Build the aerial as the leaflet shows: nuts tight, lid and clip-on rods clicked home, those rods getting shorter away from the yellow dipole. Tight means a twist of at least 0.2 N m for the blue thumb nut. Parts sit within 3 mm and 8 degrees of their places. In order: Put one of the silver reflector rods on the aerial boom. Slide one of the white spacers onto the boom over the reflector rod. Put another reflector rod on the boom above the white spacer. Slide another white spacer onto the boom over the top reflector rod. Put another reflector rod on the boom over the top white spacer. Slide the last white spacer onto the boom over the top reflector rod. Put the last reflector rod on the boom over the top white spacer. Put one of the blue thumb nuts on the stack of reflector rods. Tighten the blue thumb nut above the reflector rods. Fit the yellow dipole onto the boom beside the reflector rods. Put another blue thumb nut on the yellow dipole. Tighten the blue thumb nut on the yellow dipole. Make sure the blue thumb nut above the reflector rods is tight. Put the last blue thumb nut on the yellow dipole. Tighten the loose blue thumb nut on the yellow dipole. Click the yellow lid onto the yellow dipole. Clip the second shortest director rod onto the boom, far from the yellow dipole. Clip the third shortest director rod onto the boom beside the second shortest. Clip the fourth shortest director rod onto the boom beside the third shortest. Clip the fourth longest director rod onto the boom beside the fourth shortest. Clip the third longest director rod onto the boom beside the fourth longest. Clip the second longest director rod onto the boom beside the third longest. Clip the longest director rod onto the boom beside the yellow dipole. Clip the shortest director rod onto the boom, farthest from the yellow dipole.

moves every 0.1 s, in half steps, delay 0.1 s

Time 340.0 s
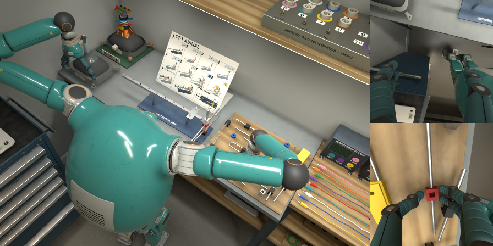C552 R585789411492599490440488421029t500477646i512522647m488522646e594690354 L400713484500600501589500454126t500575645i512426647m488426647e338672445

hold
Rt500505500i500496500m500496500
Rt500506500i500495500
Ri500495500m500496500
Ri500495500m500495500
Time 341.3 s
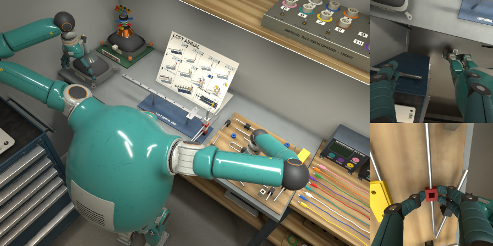C552 R585787411492599491440488421019t500482645i512518646m488518646e594690354 L400713484500600501589500454126t500575645i512426647m488426647e338672445

R500460500
R502464502
R500472500
R500484500
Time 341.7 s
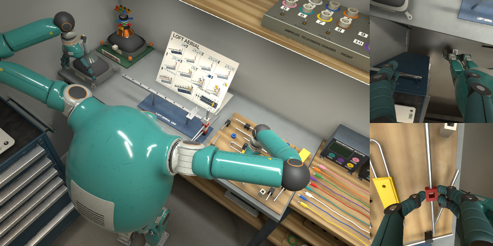C552 R585780411493599491440488421019t500482645i512518646m488518646e592686352 L400713484500600501589500454126t500575645i512426647m488426647e338672445

hold
R500500500
hold
hold
R496494508500506500500
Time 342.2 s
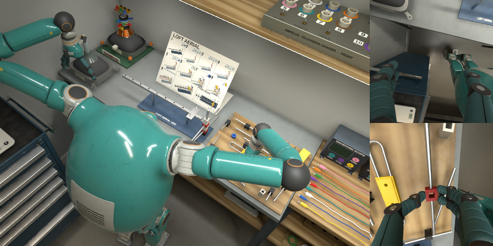C552 R585778411492599491440488421019t500482645i512518646m488518646e592685351 L400713484500600501589500454126t500575645i512426647m488426647e338672445

R489484517500514500500
R480472529500524500500
R474464538500532500500
R471460544500536500500
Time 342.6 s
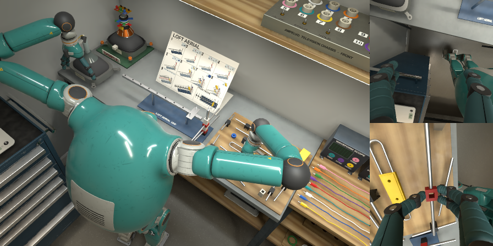C552 R582774416491599492430488430019t500482645i512518646m488518646e592685352 L400713484500600501589500454126t500575645i512426647m488426647e338672445

R469458544500536500500e506500530
R469458544500536502500
R469458546500538502500
R469460546498538500500
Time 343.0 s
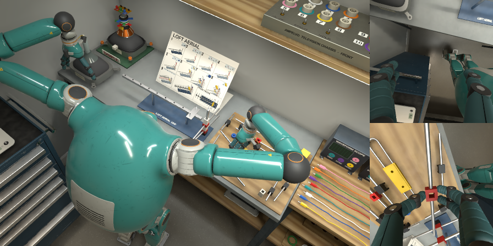C552 R575765425489599494413488452019t500482645i512518646m488518646e594686357 L400713484500600501589500454126t500575645i512426647m488426647e338672445

R469458546500538500500
R469458544500538500500
R469458544500538500500
R469458546500538500500
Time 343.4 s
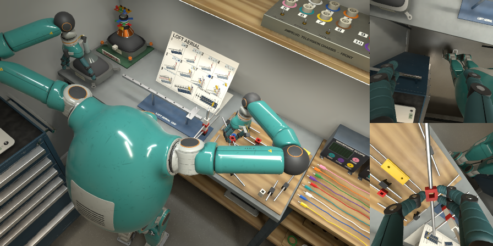C552 R569756435488599497403488478019t500482645i512518646m488518646e596687365 L400713484500600501589500454126t500575645i512426647m488426647e338672445

R469458546500538502500
R469460544500536502500
R469460544500536500500
R469458546500538500500
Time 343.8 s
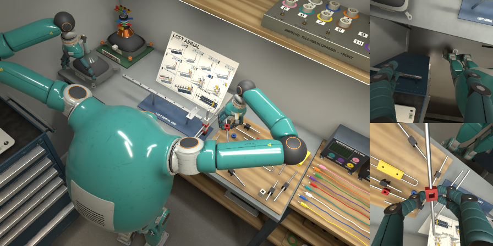C552 R562747445488599501401488506019t500482645i512518646m488518646e596687374 L400713484500600501589500454126t500575645i512426647m488426647e338672445

R469458544500538500500
R467460544500538500500
R469462544500538500500
R471468542500536500500e489484547
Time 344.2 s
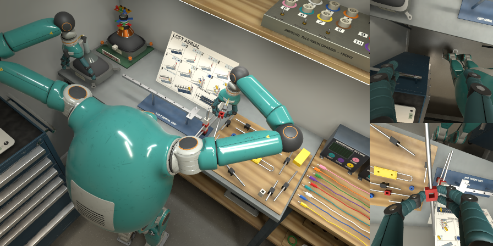C552 R555738455489599504407488534019t500482645i512518646m488518646e596686385 L400713484500600501589500454126t500575645i512426647m488426647e338672445

R474474538500532500500
R478482531500526500500
R485488523502518500500
R491494513502510500500
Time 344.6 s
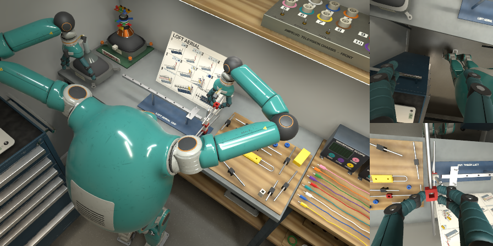C552 R550733463490599506416488553019t500482645i512518646m488518646e594684395 L400713484500600501589500454126t500575645i512426647m488426647e338672445

hold
hold
R486508503
R472518506
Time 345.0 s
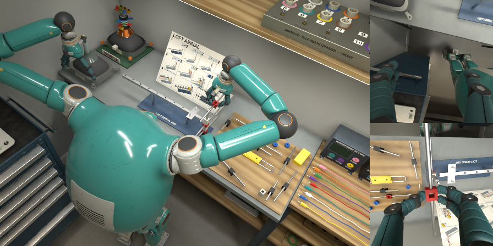C552 R549733464490599507418488556019t500482645i512518646m488518646e593683396 L400713484500600501589500454126t500575645i512426647m488426647e338672445

R470524506498502500500
R476524505
R486526501500500500500
R496528500
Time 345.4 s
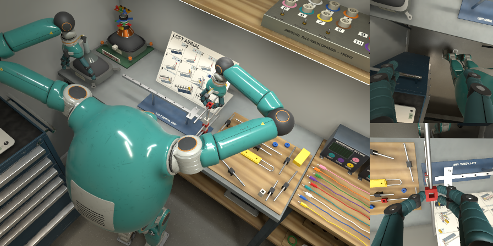C552 R543738465490599507418488556019t500482645i512518646m488518646e592685401 L400713484500600501589500454126t500575645i512426647m488426647e338672445

R500524500
R500520500
R500520500
R500518500
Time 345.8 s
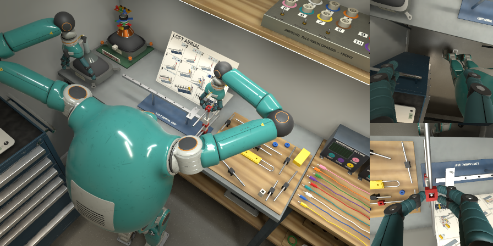C552 R543743465490599507418488556019t500482645i512518646m488518646e593688401 L400713484500600501589500454126t500575645i512426647m488426647e338672445

R500510500
hold
hold
R500522500t500520492i500484494m500484494
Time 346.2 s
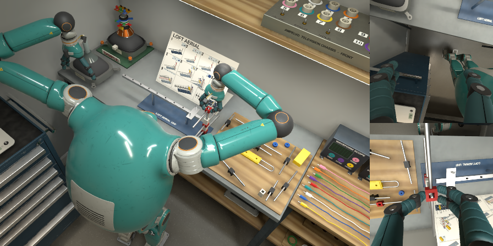C552 R543744465490599507418488556019t500482645i512518646m488518646e593689401 L400713484500600501589500454126t500575645i512426647m488426647e338672445

R500542500t500529485i500476489m500477490
R500554498
R500556498t500529485m500477490e502518502
R498552500
